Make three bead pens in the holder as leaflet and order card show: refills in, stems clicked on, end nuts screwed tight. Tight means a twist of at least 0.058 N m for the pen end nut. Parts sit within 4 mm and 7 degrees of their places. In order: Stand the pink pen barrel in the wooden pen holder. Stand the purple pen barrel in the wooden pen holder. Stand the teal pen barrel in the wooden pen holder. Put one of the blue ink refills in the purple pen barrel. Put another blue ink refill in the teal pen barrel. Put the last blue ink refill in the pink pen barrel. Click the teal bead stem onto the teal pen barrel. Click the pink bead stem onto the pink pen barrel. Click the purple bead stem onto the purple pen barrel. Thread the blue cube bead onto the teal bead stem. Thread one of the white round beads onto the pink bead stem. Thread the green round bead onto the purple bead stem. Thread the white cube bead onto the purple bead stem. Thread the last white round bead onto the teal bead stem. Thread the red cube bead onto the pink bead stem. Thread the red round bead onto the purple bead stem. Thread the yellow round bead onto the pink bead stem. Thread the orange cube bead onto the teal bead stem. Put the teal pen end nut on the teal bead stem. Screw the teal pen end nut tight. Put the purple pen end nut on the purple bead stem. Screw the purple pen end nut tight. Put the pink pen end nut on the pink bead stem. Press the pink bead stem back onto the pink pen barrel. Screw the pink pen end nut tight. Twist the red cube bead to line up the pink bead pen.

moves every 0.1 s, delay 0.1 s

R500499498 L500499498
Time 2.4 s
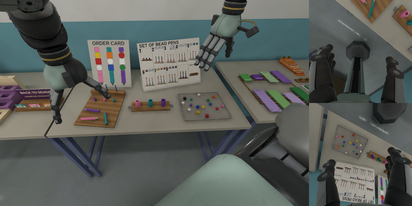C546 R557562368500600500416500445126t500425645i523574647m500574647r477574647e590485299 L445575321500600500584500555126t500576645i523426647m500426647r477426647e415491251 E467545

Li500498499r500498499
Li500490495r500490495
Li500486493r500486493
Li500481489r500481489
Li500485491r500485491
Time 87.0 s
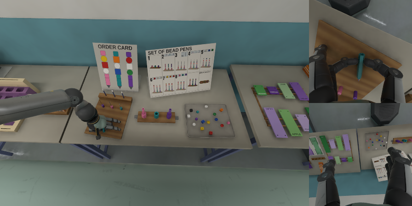C559 R628557312500600500400500504126t500425645i523574647m500574647r477574647e614480238 L426686316501600500404501474012t500517629i523415642m500487631r477408638e372577281 E502559

Lt500504500i500495497m500494500r500494495
Li500487491m500495500r500492494
Li500487491r500496497
Li500487490r500496497
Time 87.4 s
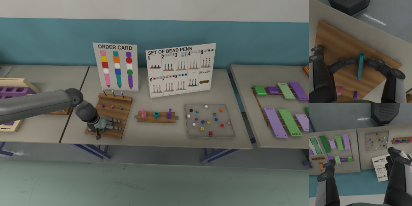C559 R628557312500600500400500504126t500425645i523574647m500574647r477574647e614480238 L426687316501600500404501474023t500521628i523407637m500481631r477404635e372577281 E502559

Li500493494r500496496
L500495499r500496496
L500489499
L500482499r500498498
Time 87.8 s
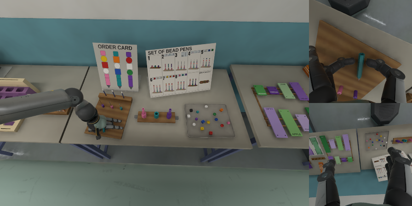C559 R628557312500600500400500504126t500425645i523574647m500574647r477574647e614480237 L426685316501600501404501474024t500522628i523398630m500480631r477402633e372577281 E502559

L500478499500500501500
L499485499499500501500
L500498499r500498498
L500504500
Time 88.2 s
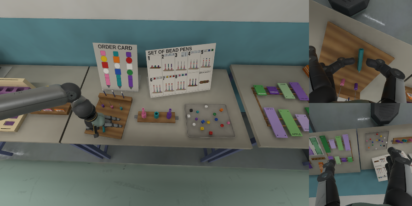C559 R628557312500600500400500504126t500425645i523574647m500574647r477574647e614480238 L426679316500600500404500474024t500522628i523398629m500480631r477404634e370574281 E502559

Lr500497497
L500500499
Lr500495496
hold
Lr500495496
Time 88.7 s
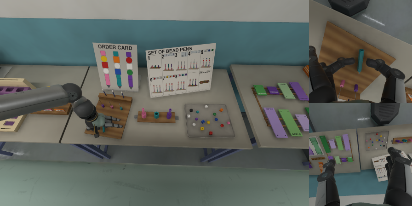C559 R628557312500600500400500504126t500425645i523574647m500574647r477574647e614480237 L426680316500600500404500474024t500522629i523398629m500480631r477405635e371575282 E502559

Lr500496496
Lr500496497
Lr500496497
hold
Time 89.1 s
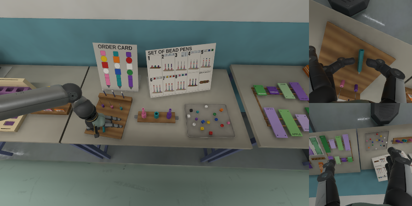C559 R628557312500600500400500504126t500425645i523574647m500574647r477574647e614480238 L426680316500600500404500474024t500522629i523398629m500480631r477399631e371575282 E502559

Lr500499499
Lr500499499
hold
L500500499
L499502499
L499505499
L499505499500501500500
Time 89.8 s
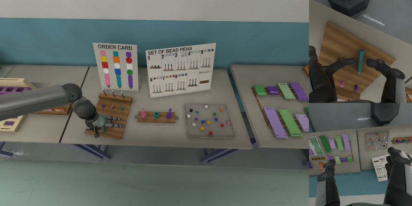C559 R628557312500600500400500504126t500425645i523574647m500574647r477574647e614480238 L426680316500600500404500474024t500522629i523398629m500480631r477399630e371575282 E502559

L500505498
L500505498
L499505499
L499505500
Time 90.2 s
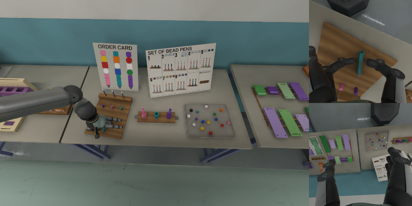C559 R628557312500600500400500504126t500425645i523574647m500574647r477574647e614480238 L426683316500600499403499475024t500522629i523398629m500480631r477399630e372576282 E502559

L500505499500501500500
L500505499
L500505499
L500505499
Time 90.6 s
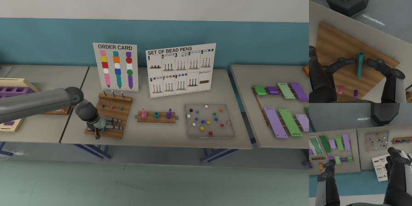C559 R628557312500600500400500504126t500425645i523574647m500574647r477574647e614480238 L426685316500600499403499475024t500522629i523398629m500480631r477399630e372577282 E502559

L500505499
L500505499
L500505499
L499504499
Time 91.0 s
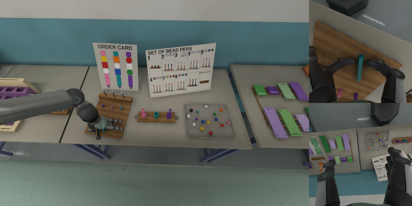C559 R628557312500600500400500504126t500425645i523574647m500574647r477574647e614480238 L426688316500600499403499475024t500522629i523398629m500480631r477399630e373579282 E502559

L500499499
Lt500500501
hold
hold
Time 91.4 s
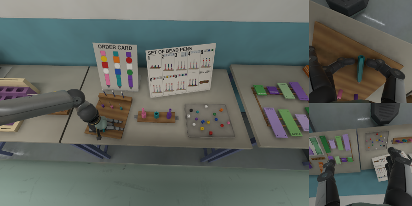C559 R628557312500600500400500504126t500425645i523574647m500574647r477574647e614481238 L426688316500600499403499475024t500522628i523398629m500480630r477399630e373579282 E502559

hold
L499500499
Lr500499499
Lt500496500m500504500
Lt500495500m500505500
Lm500505500
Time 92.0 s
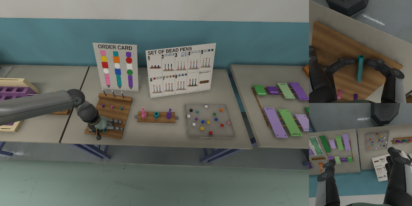C559 R628557312500600500400500504126t500425645i523574647m500574647r477574647e614480238 L426688316499600499403499475021t500520629i523398629m500482630r477399631e373579282 E502559

L500500500m500505500
Lt500497500m500505500
Lt500497500m500505500
L500501499t500501500m500501500
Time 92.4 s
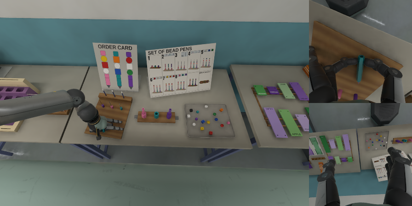C559 R628557312500600500400500504126t500425645i523574647m500574647r477574647e614480238 L426688316499600499403499475013t500517629i523398629m500486631r477399631e373579282 E502559

Lt500500499i500501501m500503498r500499499
L499500499t500498498i500506505m500505497r500502502
L499500499m500504498r500505504
Lt500497499i500506505m500504498r500506505
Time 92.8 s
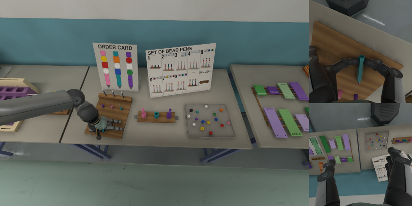C559 R628557312500600500400500504126t500425645i523574647m500574647r477574647e614480238 L426688316500600499403499475011t500517628i523401632m500488630r477400632e373579282 E502559

Li500506505r500507505
L499501499t500497499i500506505r500507505
Li500506505m500504499
L499501499500500501500t500497499i500506505r500506505
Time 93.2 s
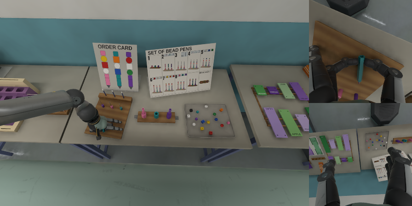C559 R628557312500600500400500504126t500425645i523574647m500574647r477574647e614480238 L426688316500600500403500475010t500516628i523403634m500488630r477403634e372579282 E502559

hold
L499500499500500500500
L499494499500500501500t500497499m500505498
L499486498
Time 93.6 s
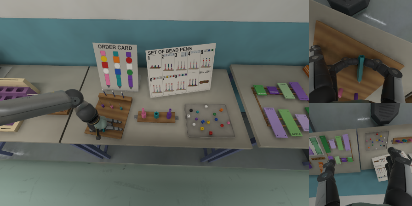C559 R628557313500600500400500504126t500425645i523574647m500574647r477574647e614480238 L426688316501600500403501475010t500516629i523405636m500488630r477405636e372578281 E502559

L500486499
L500492499
L500502498
L499510499501500500500
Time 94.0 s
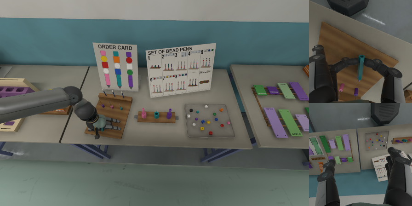C559 R628557312500600500400500504126t500425645i523574647m500574647r477574647e614480238 L426684316500600500403500476009t500516629i523409638m500489630r477409639e371577281 E502559

L499511499
hold
hold
hold
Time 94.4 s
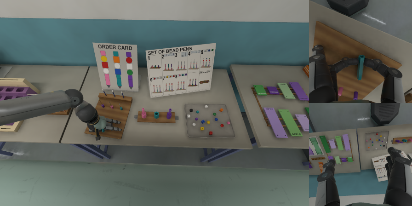C559 R628557312500600500400500504126t500425645i523574647m500574647r477574647e614480238 L426687316500600501403500476009t500516629i523409638m500489630r477409639e372578281 E502559

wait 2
L500501500
L500503500
L500499499
hold
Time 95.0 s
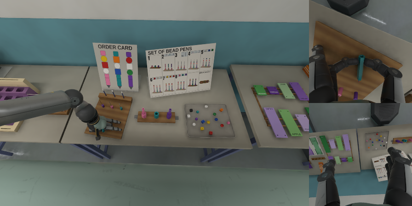C559 R628557312500600500400500504126t500425645i523574647m500574647r477574647e614480238 L426687316501600501403501476009t500516629i523408638m500489630r477408638e372578281 E502559

hold
hold
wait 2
Lr500499499
Lt500499499m500502499r500501500
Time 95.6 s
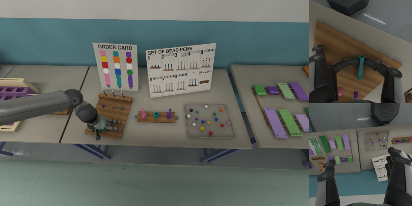C559 R628557312500600500400500504126t500425645i523574647m500574647r477574647e614480238 L426687316500600501403501476009t500516629i523408638m500489630r477409638e372578281 E502559

Lt500501500m500499500r500499500
hold
Lt500501500m500499500
Lt500501500m500499500r500501501
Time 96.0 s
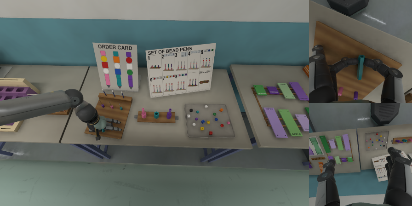C559 R628557312500600500400500504126t500425645i523574647m500574647r477574647e614480238 L426687316500600501403500476012t500517629i523408638m500488631r477408638e372578281 E502559

Lt500502500m500498500
Lt500506500i500498498m500494500r500499499
Lt500505500i500494495m500493500r500494495
Lt500503500r500491493
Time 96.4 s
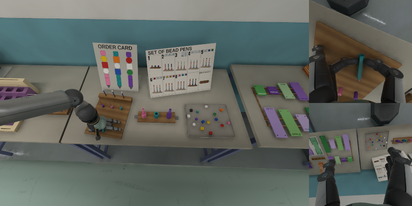C559 R628557312500600500400500504126t500425645i523574647m500574647r477574647e614480238 L426687316500600501403500476014t500518629i523408638m500486631r477408638e372578281 E502559

Li500491493r500492493
Lr500495496
Lr500497497
L500495499
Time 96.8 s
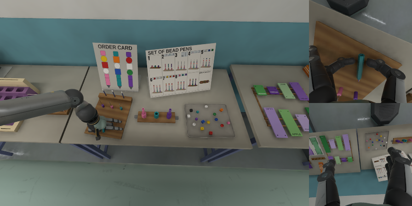C559 R628557312500600500400500504126t500425645i523574647m500574647r477574647e614480238 L426687316500600501403500476024t500522629i523399631m500480631r477400631e372578281 E502559

L500489499
L500483499i500500499r500496496
L499478499499500500500r500496496
L499484498i500499499
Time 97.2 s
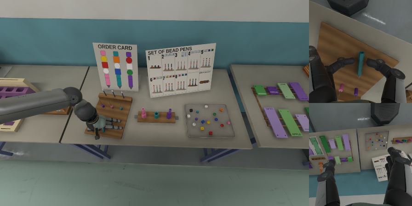C559 R628557312500600500400500504126t500425645i523574647m500574647r477574647e614480237 L426683316500600501403500476025t500522629i523398630m500480631r477401633e371576280 E502559

L501496499
L501503499i500497498
Li500497497
Li500498498r500496496
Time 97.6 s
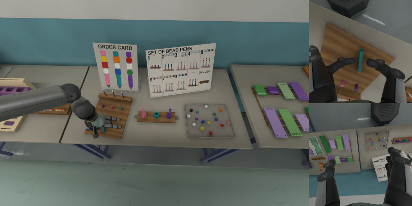C559 R628557312500600500400500504126t500425645i523574647m500574647r477574647e614480238 L426679316500600500403500476025t500522629i523400631m500480631r477401633e370575281 E502559

hold
hold
Lr500496496
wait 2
L500500500r500496496
L500502499
L499505499
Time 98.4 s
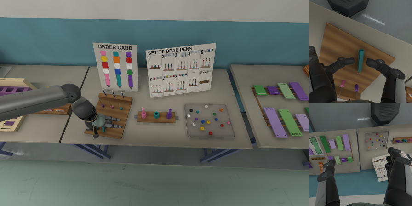C559 R628557312500600500400500504126t500425645i523574647m500574647r477574647e614480238 L426680316500600500403500476025t500522629i523398629m500480631r477402633e371575281 E502559

L499506499500501501500r500494494
L499505499
L499505499
L499505499r500496496
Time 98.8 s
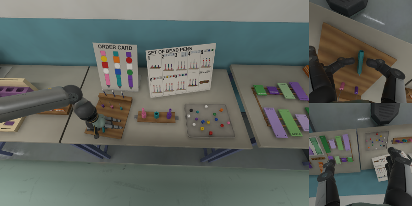C559 R628557312500600500400500504126t500425645i523574647m500574647r477574647e614480238 L426682316499600500403499476025t500522629i523398629m500480631r477401633e371577281 E502559

L500505498
L500505499
L500505499
L500505499
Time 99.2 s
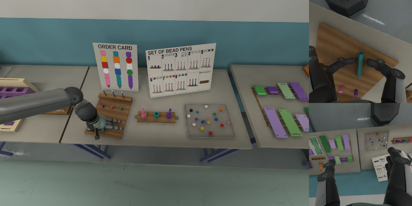C559 R628557312500600500400500504126t500425645i523574647m500574647r477574647e614480238 L426685315499600500403499476025t500522629i523398629m500480631r477401633e372578281 E502559

L500505499r500496496
L499505499
L499505499
L500505499
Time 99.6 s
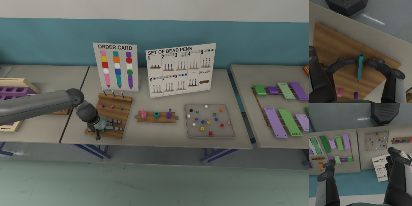C559 R628557312500600500400500504126t500425645i523574647m500574647r477574647e614480238 L426687315499600500403499476025t500522629i523398629m500480631r477402633e372579281 E502559

L500504499r500496496
L500499499r500494495
hold
Lr500497497
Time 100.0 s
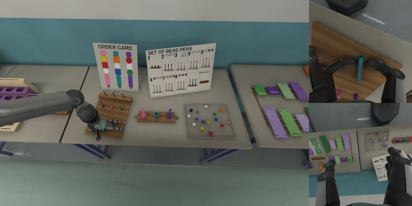C559 R628557312500600500400500504126t500425645i523574647m500574647r477574647e614481238 L426688316500600500403500476024t500522629i523398629m500480630r477401632e372579281 E502559

Lr500498498
hold
Lr500497497
Lt500499500m500501500r500498498
Lt500496500m500505500
Lt500495500
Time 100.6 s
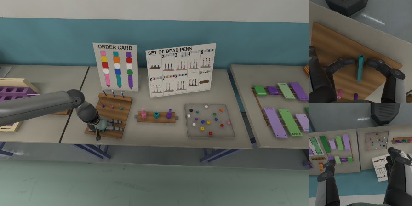C559 R628557312500600500400500504126t500425645i523574647m500574647r477574647e614480238 L426688315499600500403499476024t500522629i523398629m500480631r477400631e372579281 E502559

Lm500505500
Lt500497500m500505500
Lt500497500m500505500
Lt500497500m500505500
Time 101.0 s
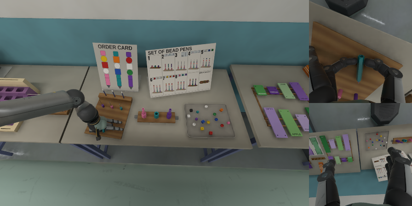C559 R628557312500600500400500504126t500425645i523574647m500574647r477574647e614480238 L426688315499600500403499476015t500518629i523398629m500485631r477400631e373579281 E502559

Lt500501500m500501499
Lt500499498i500502502m500504497r500499499
L499501499t500498498i500506505m500505497r500502502
Lt500497498r500505504
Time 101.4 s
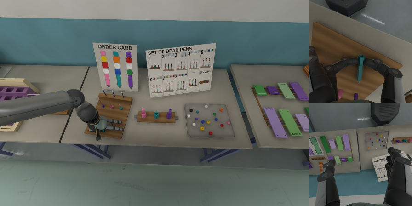C559 R628557312500600500400500504126t500425645i523574647m500574647r477574647e614480238 L426688315499600500403499476011t500517629i523398629m500488630r477400632e372579281 E502559

L500501499i500506505r500506505
Lt500497499i500506505r500506505
Li500506505r500506505
Li500506505m500505498
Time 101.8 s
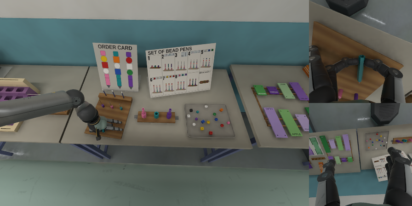C559 R628557312500600500400500504126t500425645i523574647m500574647r477574647e614480238 L426688316500600500403500476010t500517628i523402633m500489630r477402634e372579281 E502559

hold
L498501498500500501500
hold
hold
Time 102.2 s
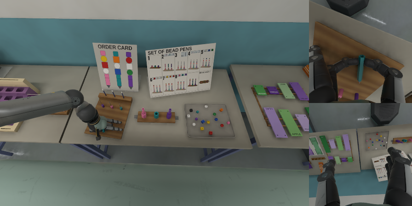C559 R628557313500600500400500504126t500425645i523574647m500574647r477574647e614480238 L426688316501600500403501477010t500516628i523404635m500489630r477404635e372579280 E502559

L499487499
L497477500
L490483509
L483496517501500500500
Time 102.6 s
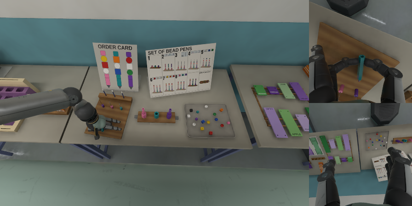C559 R628557312500600500400500504126t500425645i523574647m500574647r477574647e614480238 L426683316500600501403500477009t500516628i523407638m500489630r477408638e371577280 E502559

L487509513
L495516505
L500512499
hold
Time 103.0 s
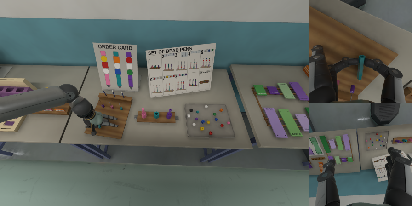C559 R628557312500600500400500504126t500425645i523574647m500574647r477574647e614480238 L421686321500600501403500477009t500516628i523408638m500489630r477409639e371577280 E502559

hold
hold
L499500499
L499501500
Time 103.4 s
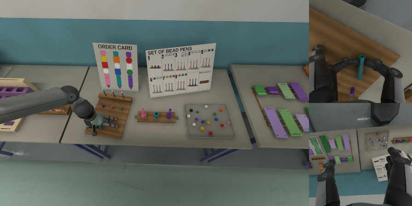C559 R628557312500600500400500504126t500425645i523574647m500574647r477574647e614480238 L421687321500600501403500477009t500516628i523408638m500489630r477409639e371578280 E502559

L500502500
L500503499
L500499499
L500498499
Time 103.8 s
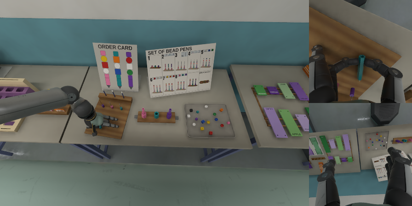C559 R628557312500600500400500504126t500425645i523574647m500574647r477574647e614480238 L421687321500600501403501477009t500516628i523408638m500489630r477409638e371578280 E502559

hold
hold
hold
hold
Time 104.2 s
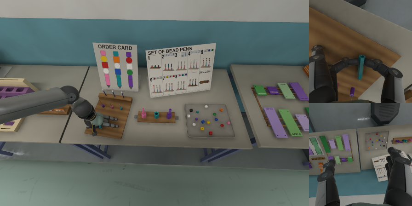C559 R628557312500600500400500504126t500425645i523574647m500574647r477574647e614480238 L421687321500600501403501477009t500516628i523408638m500489630r477409638e371578280 E502559

Lt500498499m500502499
Lt500499500m500501500
Lt500501500m500499500
hold
Lt500502500m500499500
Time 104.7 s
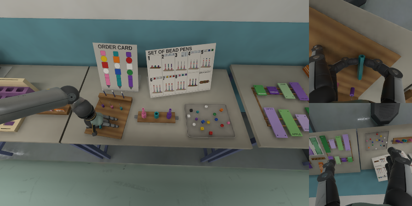C559 R628557312500600500400500504126t500425645i523574647m500574647r477574647e614480238 L421687321500600501403501477011t500517629i523408638m500488631r477409638e371578280 E502559

hold
Lt500505500m500496500
Li500495496m500493500r500498499
Lt500503500i500493495r500491493
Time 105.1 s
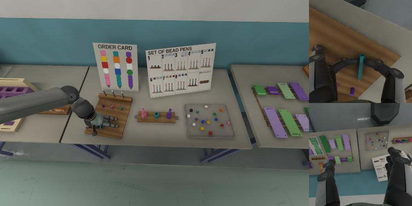C559 R628557312500600500400500504126t500425645i523574647m500574647r477574647e614480238 L421687321500600501403501477017t500520629i523408638m500486631r477409638e371578280 E502559

Li500493494m500496500r500493495
Li500494495m500498500r500494495
Lr500495495
L500497499
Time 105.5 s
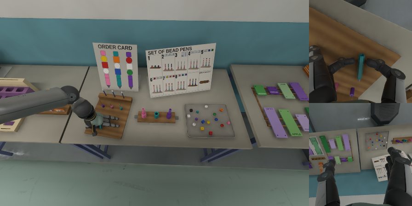C559 R628557312500600500400500504126t500425645i523574647m500574647r477574647e614480238 L421687321500600501403500477024t500522628i523401633m500481631r477401633e371578280 E502559

L500491499i500497497
L500484499
L499477498
L500480498499500500500i500497497r500499500
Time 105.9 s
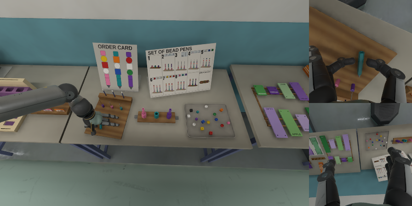C559 R628557312500600500400500504126t500425645i523574647m500574647r477574647e614480237 L421682320500600501403500477024t500522629i523400631m500480631r477398629e370576279 E502559

L500493499
L501502499499500501500
hold
hold
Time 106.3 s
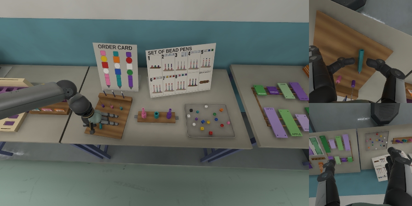C559 R628557312500600500400500504126t500425645i523574647m500574647r477574647e614480238 L421680320499600500403499477024t500522629i523400632m500480631r477397629e370575280 E502559

hold
hold
hold
hold
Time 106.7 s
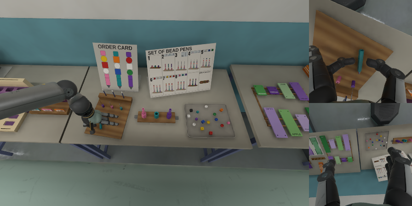C559 R628557312500600500400500504126t500425645i523574647m500574647r477574647e614480238 L421680320499600500403499477024t500522629i523400632m500480631r477397629e370575280 E502559

hold
L500501500
L500503500
L499505499500501500500
L499505498
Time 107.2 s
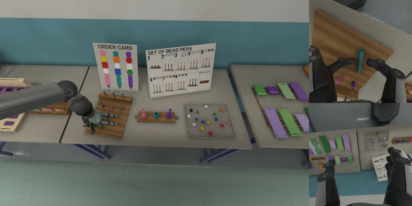C559 R628557312500600500400500504126t500425645i523574647m500574647r477574647e614480237 L421681320499600500403499477024t500522629i523400632m500480631r477397629e370575280 E502559

L499505499
L500505499
L500505499
L500505499
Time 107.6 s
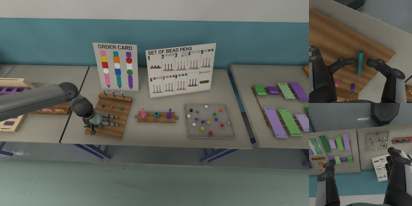C559 R628557312500600500400500504126t500425645i523574647m500574647r477574647e614480238 L421683320499600500403499478024t500522629i523400632m500480631r477397629e371576280 E502559

L500505499
L500505499
L499505500
L499505500
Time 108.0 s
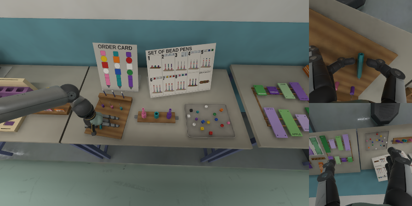C559 R628557312500600500400500504126t500425645i523574647m500574647r477574647e614480237 L421686320499600500403499477024t500522629i523400632m500480631r477397629e371577280 E502559

L500505499
L500505499
L500504499
L500504499
